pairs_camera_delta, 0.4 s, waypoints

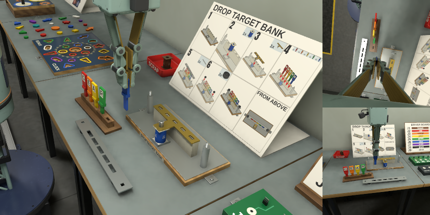R -83 -72 732, -7 84 54, 82 -26 51, 4. Base. Camera 506, 6 -84 -54

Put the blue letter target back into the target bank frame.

position x=+148 y=+32 z=-68 rotation rx=-0.4 ry=+2.6 rz=+1.1 grip=-4 | base forward=+0 left=+0 turn_left=+0.0
